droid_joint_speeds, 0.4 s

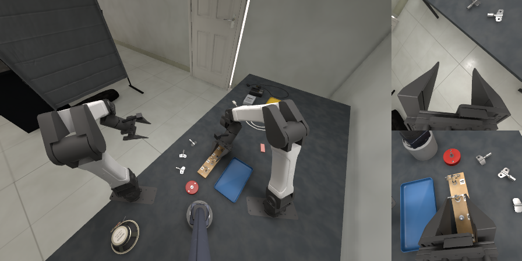R joints 28 27 103 71 50 55, 238 -51 67, -55 43 -72, 58 81 4, 37. L joints -28 -2 122 56 53 59, 340 298 112, 35 -50 -79, -92 -2 -39, 75. Camera -83 7 641, 64 6 -76, 9 -100 0

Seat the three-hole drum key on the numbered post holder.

[0.00, 0.02, 0.05, -0.08, 0.01, 0.00, 0.64, 0.00, 0.00, 0.00, 0.00, 0.00, 0.00, 0.00]
